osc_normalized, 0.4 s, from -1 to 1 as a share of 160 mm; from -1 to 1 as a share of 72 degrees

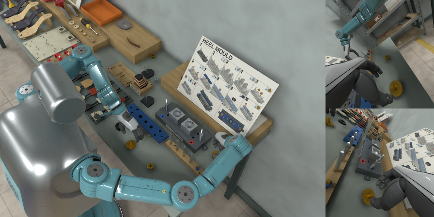R 622 -377 63, -1 0 -100, 50 86 -1, 35, tips 15 22 124, 24 72 125, 6 72 125. L 375 -69 79, 1 0 -100, -30 95 0, 63, tips 15 -8 125, 24 -86 126, 7 -86 126. Base. Camera 2 -719 1176, 41 48 -78, 75 -66 -1

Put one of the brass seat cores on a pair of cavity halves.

[0.000, 0.000, 0.000, 0.000, 0.000, 0.000, 0.26, 0.000, 0.000, 0.000, 0.000, 0.000, 0.000, 0.000, 0.000, 0.000, -0.037, 0.011, -0.068, 0.002, 0.003, -0.025, -0.31, 0.000, 0.000, 0.000, 0.000, 0.000, 0.000, 0.000, 0.000, 0.000, 0.000, 0.000, 0.000]
